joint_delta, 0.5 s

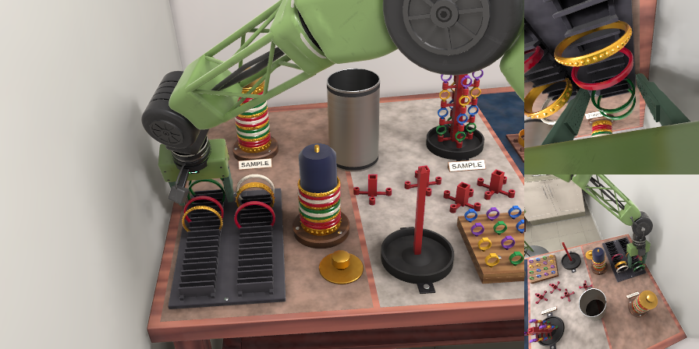R joints -5 58 65 -23 47 70, 1129 34 892, 22 -26 -94, 78 63 0, 79. Torso joints 630. Base. Camera 464 584 1515, 56 -60 -57, -77 -63 -10

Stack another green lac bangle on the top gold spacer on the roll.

R500499499498505500486 B500500500
